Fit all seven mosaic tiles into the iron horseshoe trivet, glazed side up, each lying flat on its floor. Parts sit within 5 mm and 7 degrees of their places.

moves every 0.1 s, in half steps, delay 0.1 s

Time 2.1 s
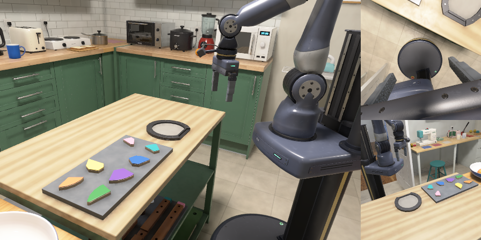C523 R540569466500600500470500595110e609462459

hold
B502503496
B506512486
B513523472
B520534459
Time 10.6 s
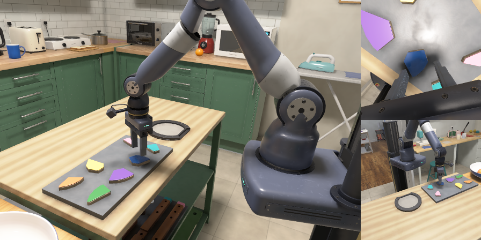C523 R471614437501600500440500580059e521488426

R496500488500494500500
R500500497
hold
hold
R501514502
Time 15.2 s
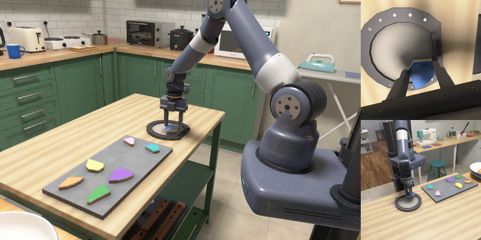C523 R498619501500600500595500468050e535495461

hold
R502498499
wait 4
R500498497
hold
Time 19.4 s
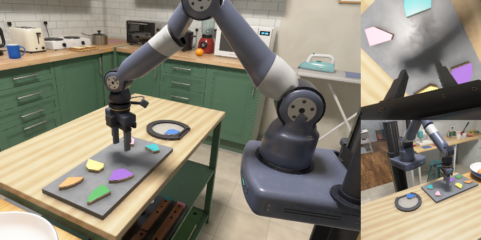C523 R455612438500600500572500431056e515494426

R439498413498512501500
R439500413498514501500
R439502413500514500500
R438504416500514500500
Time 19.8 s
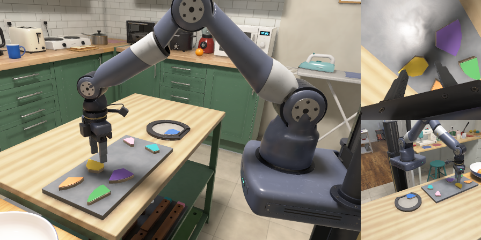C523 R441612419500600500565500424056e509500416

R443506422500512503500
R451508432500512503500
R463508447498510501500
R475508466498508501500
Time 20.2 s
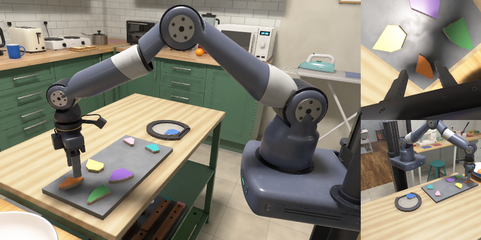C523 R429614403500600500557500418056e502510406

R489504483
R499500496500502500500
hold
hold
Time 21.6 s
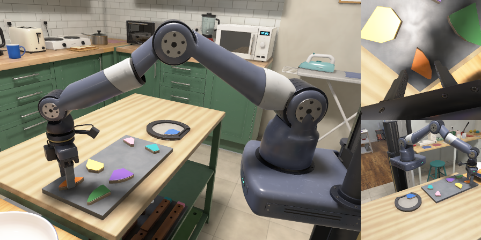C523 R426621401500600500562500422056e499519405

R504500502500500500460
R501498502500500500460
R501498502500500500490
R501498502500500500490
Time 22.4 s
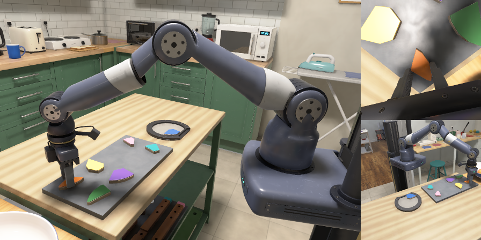C523 R426621401499600500562500422037e499519405

hold
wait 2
R502498503
hold
hold
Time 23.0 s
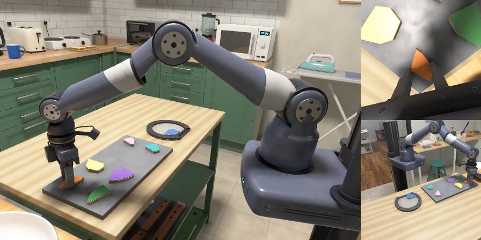C523 R426621401500600500562500422037e499519405

hold
R501484502
R502470503500498500500
R507466512500486500500
R514472524500474500500
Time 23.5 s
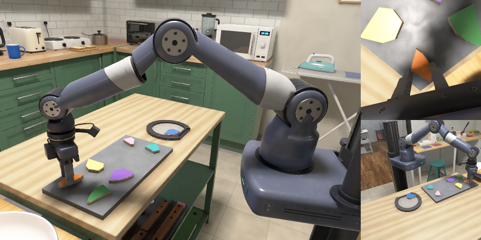C523 R426618401500600500563500422037e499517405

R523478538500468500500
R529486549500466500500
R531492555500464500500
R532494556500462500500
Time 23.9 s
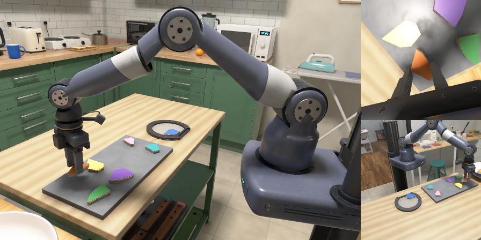C523 R430614409500600500579500438037e502510409

R532496559500462500500
R533498561500462500500
R533498561500462500500
R533496561500462500500
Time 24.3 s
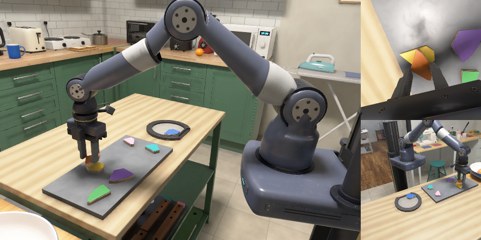C523 R436614422500600500593500463037e505505416

R533498558502462499500
R534500559502462499500
R532498559500462500500
R532498559500464500500
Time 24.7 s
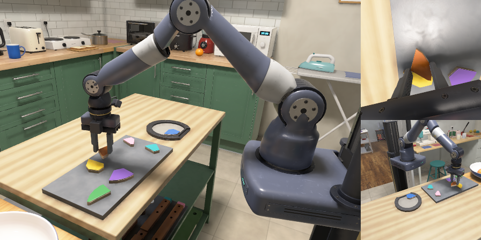C523 R443613435500600500600500492037e509502423

R533498558501464502500
R533498558500462500500
R532498559500462500500
R532500559500462500500
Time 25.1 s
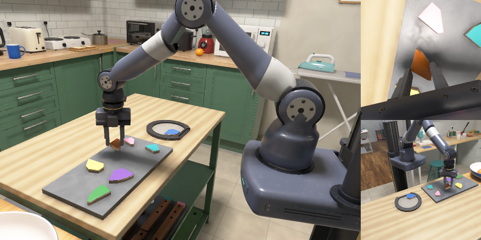C523 R450613447500600500598500520037e512499430

R533498558501462502500
R533498558502464499500
R533498558502462499500
R530498558500462500500
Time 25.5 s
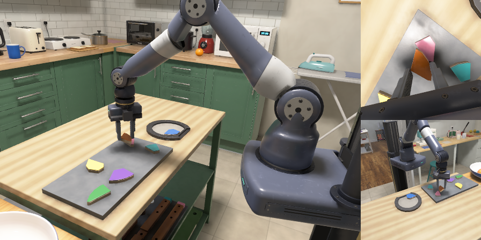C523 R457613460500600500588500547037e515498437

R532498559501462502500
R533498558501464502500
R532498556500464500500
R532498556502462499500
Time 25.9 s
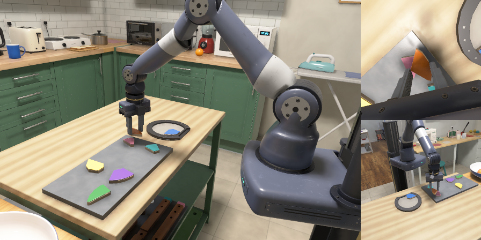C523 R463613473499600500571501570037e519498444

R533500558502462499500
R533498558500462500500
R532498559500462500500
R532498559500462500500
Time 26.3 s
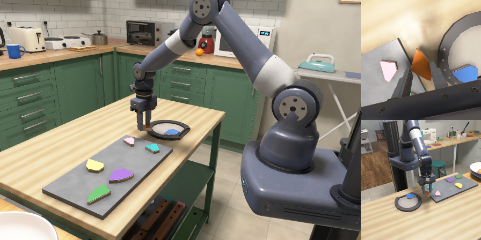C523 R470614486500600500549500587037e522498450

R533498558500462500500
R532498556501462502500
R533498558503462500500
R533500558502462499500
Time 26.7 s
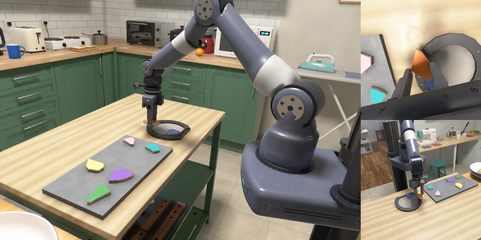C523 R477613499500600499522501598037e526500457

R532502559500462500500
R530506558500462500500
R530512553501464502500
R526516546503464500500
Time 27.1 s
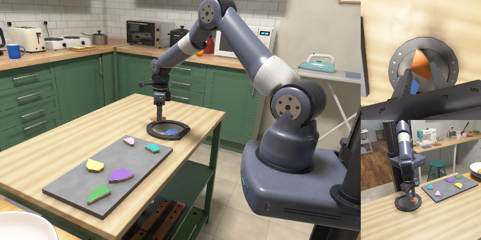C523 R483614512500600499493501600037e530503464

R519516533502470499500
R515518522500478500500
R509510511500488500500
hold
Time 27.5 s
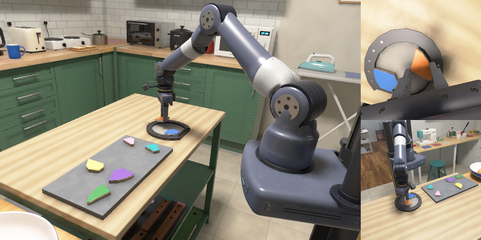C523 R488618520500600500471500596037e531507469

hold
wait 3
R500498497
hold
hold
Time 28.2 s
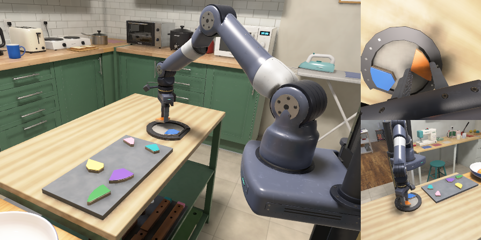C523 R488619520500600500469500595037e531508469

hold
R502502499500498500500
R502508499
R502514499
R502518499
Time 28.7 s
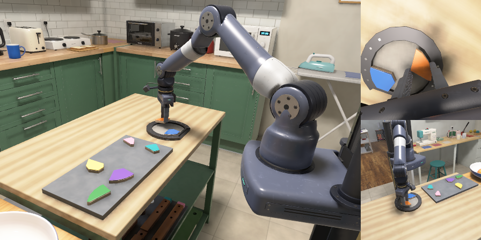C523 R488620520500600500468500595037e531508470

R501516502
R500512503
R500506503
R500502500501500502510
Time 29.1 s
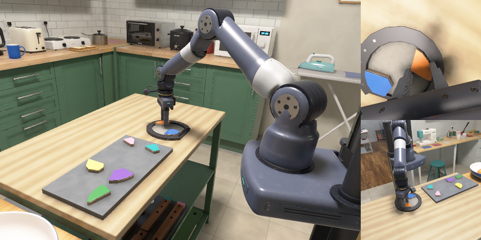C523 R488624520500600500468500595037e530511471

R502500499501500502506
hold
hold
hold
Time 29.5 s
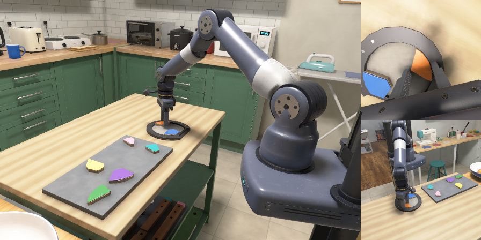C523 R488624521500600500468500595043e530511471

hold
R500486500
R499470496500500500524
R500454477
R498450456
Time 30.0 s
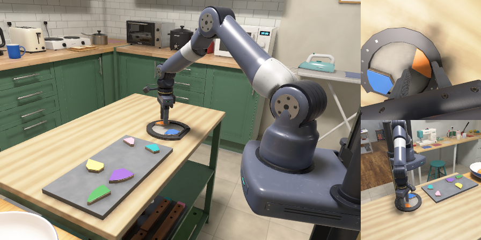C523 R487620520500600500468500595049e530509470

R495456433500498500500
R493472411
R493484398500498500500
R492490394498496501500
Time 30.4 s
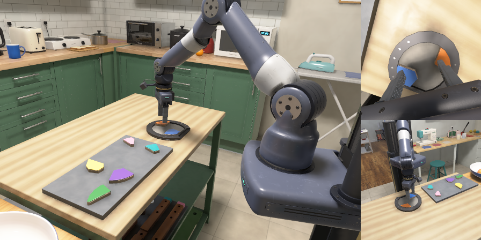C523 R486612504500600500467499594067e531498461

R491496392
R491498392499498498500
R491500392499498498500
R493504395
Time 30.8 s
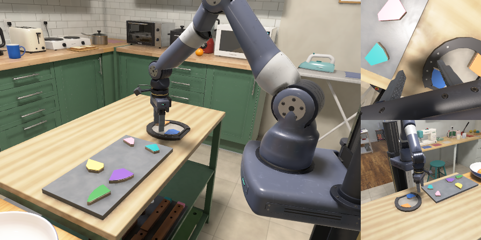C523 R484612481500600500465500594067e530490449

R494508403498498501500
R494508415
R496510434500498500500
R498510456
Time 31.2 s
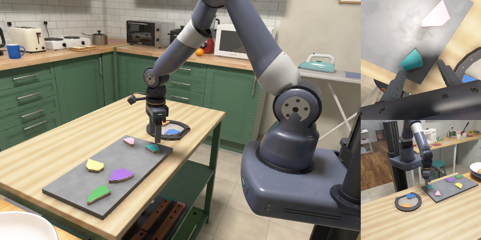C523 R482613460499600500464500593067e528487438

R498504478
R499500493
hold
hold
hold
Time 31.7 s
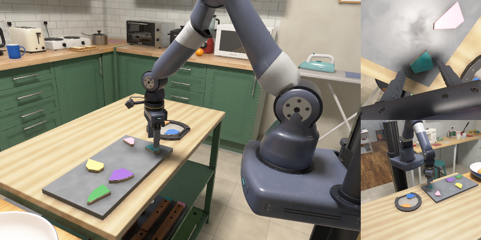C523 R482614456500600500464500593067e526486435

hold
R502500503
hold
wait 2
R502516499500498500500
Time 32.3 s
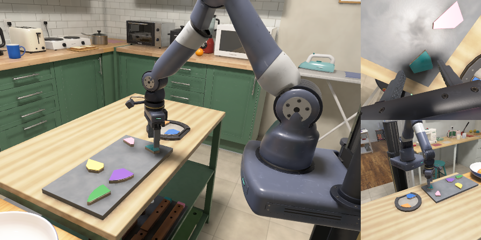C523 R482615457500600500464500593067e526487436

R503532500
R501530502
R501520502500500500460
R502510499500500500460
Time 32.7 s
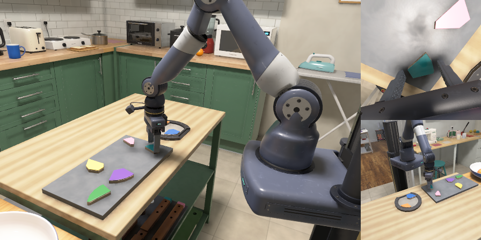C523 R482620457500600500463500593067e524490437

R502504499500500500460
R502502499500500500460
R501500502500500500460
R501500502500500500490
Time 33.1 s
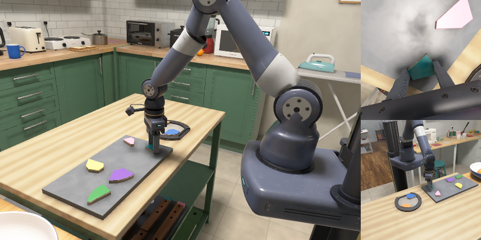C523 R482621457500600500463500593050e523491437

R502500499500500500490
R502500499500500500490
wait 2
R503486500
R502474503500498500500
R501468514500488500500
R501470530500478500500
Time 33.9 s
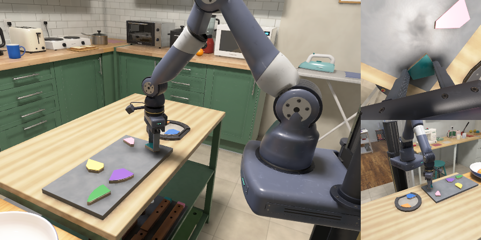C523 R482619457500600500462500593050e524489437

R501478550500470500500
R501486566500468500500
R502492573500466500500
R501496576501466502500
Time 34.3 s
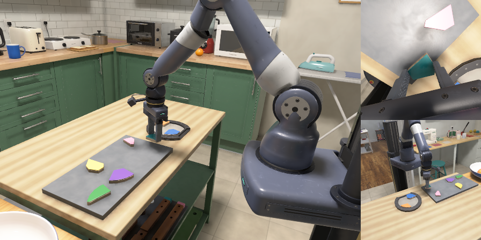C523 R482614467500600500444500583050e527488441

R503498577501466502500
R503498577500466500500
R503498577500466500500
R501500576501466502500
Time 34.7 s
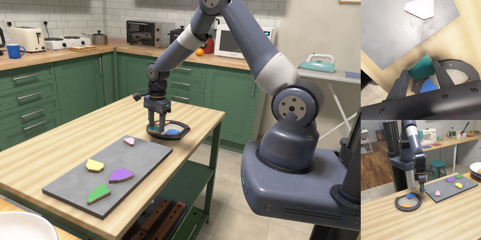C523 R482613484500600499424500565050e528492450

R501504576503466500500
R503506574502464499500
R502512570500464500500
R502516560501468502500
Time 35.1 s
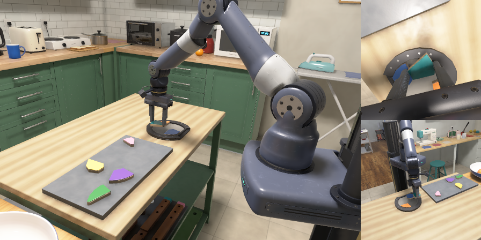C523 R482614501500600499410501543050e528499459

R502518547501472502500
R502516532501480502500
R501508514500490500500
hold
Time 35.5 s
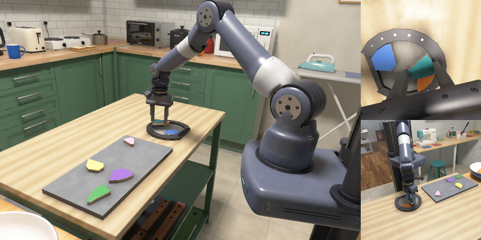C523 R482618511500600499403500523050e528505465

hold
R502498499501500502500
hold
hold
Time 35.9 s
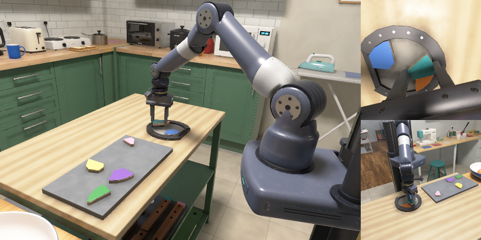C523 R482619512500600499402500522050e528506465

hold
hold
hold
R500498497
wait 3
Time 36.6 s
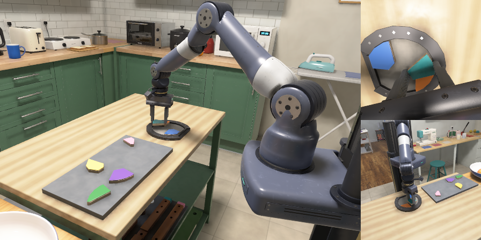C523 R482619512499600500402500522050e528506465

R502502499
R502508499
R500514500
R500518500
R501516502
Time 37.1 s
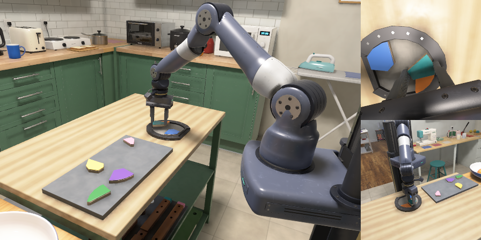C523 R482621512499600500402500522050e527507466

R500512503
R500506503500502500500
R498502501500502500510
R500500500500500500506
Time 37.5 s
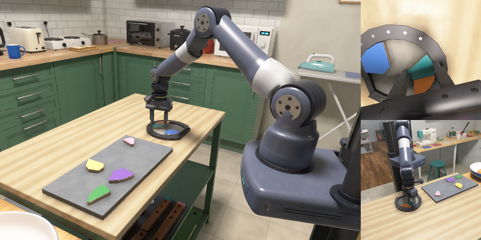C523 R482624512500600499403500522050e527509467

hold
hold
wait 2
R502486499
R500470497500502500514
